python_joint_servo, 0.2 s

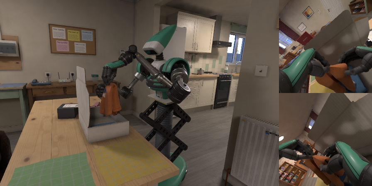R joints 43 14 -46 102 38 -25 88, 536 162 1035, -1 100 -1, 100 1 0, 33, tips 15 20 125, 21 68 125, 4 69 125, -12 68 122, -27 75 109. L joints 67 51 -32 119 47 -94 42, 544 215 1081, 21 0 -98, -98 0 -21, 0, tips 15 -37 125, 22 -49 125, 8 -50 126, -12 -47 122, -27 -49 109. Torso joints 219. Base. Camera 780 1028 1205, -46 -86 -21, -88 47 3
right.servo_j([0.750, 0.239, -0.795, 1.778, 0.656, -0.429, 1.542])
right.gripper.move(0.033)
right.move_thumb(0.015, 0.020, 0.125)
right.move_index(0.021, 0.068, 0.125)
right.move_middle(0.004, 0.069, 0.125)
right.move_ring(-0.012, 0.068, 0.122)
right.move_little(-0.027, 0.075, 0.109)
left.servo_j([1.175, 0.882, -0.563, 2.085, 0.823, -1.645, 0.740])
left.gripper.move(0.000)
left.move_thumb(0.015, -0.037, 0.125)
left.move_index(0.022, -0.049, 0.125)
left.move_middle(0.008, -0.050, 0.126)
left.move_ring(-0.012, -0.047, 0.122)
left.move_little(-0.027, -0.049, 0.109)
torso.move(0.219)
base.move(0.000, 0.000, 0.000)

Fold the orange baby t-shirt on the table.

right.gripper.move(0.024)
right.move_thumb(0.015, 0.026, 0.125)
right.move_index(0.021, 0.063, 0.125)
right.move_middle(0.004, 0.064, 0.125)
right.move_ring(-0.012, 0.062, 0.122)
right.move_little(-0.027, 0.071, 0.109)
left.move_thumb(0.021, -0.076, 0.104)
left.move_index(0.019, -0.028, 0.115)
left.move_middle(0.005, -0.039, 0.120)
left.move_ring(-0.012, -0.048, 0.122)
left.move_little(-0.027, -0.050, 0.109)
